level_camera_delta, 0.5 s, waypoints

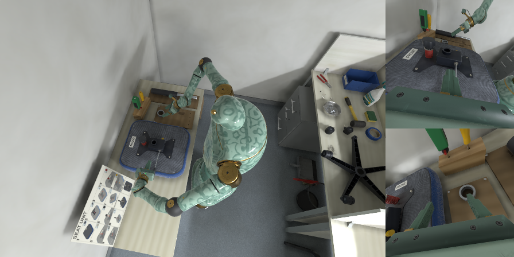R -156 1402 883, -74 67 -3, 18 24 95, 80. L -230 1349 453, 16 38 91, 99 1 -17, 0. Base. Camera 1517, 4 88 47, 100 -4 0

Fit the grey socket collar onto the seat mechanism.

R480545540528490501500 L499500500 B500500499
